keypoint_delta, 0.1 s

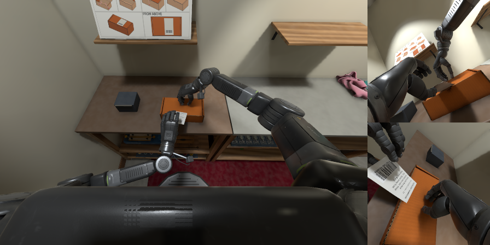R 10 553 465, 0 100 0, -97 0 25, 19, tips 15 30 125, 21 63 125, 4 63 125, -12 64 122, -28 66 110. L -36 512 327, 11 47 88, -6 88 -46, 43, tips 15 -16 124, 21 -74 125, 4 -74 125, -12 -75 122, -28 -77 109. Base. Head 0 58. Camera 1410, 0 86 52, 100 0 0

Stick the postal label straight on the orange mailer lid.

R500512500504500498495500500t500500500i500500500m500500500r500500500l500500500 L500500500500496502499504498t500498501i500500500m500500500r500500500l500500500 B500500500
